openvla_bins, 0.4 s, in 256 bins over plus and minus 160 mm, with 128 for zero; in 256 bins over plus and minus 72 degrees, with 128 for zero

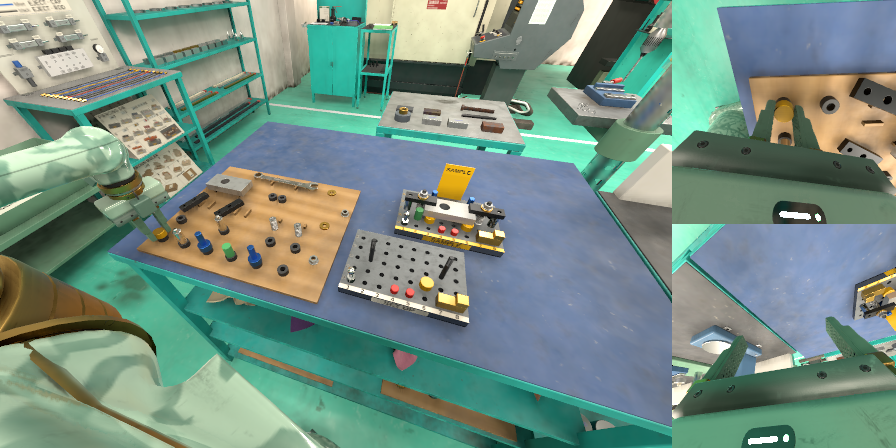R 497 94 279, 26 32 91, -84 -39 38, 110. L -425 17 584, 0 70 71, 54 -60 59, 25. Base. Camera 1324, 0 -70 -71

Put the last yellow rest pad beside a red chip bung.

128 128 128 128 128 128 255 128 119 118 128 128 128 0 128 128 128
